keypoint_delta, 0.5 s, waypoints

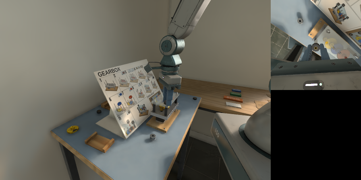R 132 244 480, 0 100 0, -16 1 99, 25. Base. Camera 1231, -1 37 93, 100 1 0

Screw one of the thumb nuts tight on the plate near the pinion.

R499500502475500534524500464 B500500500
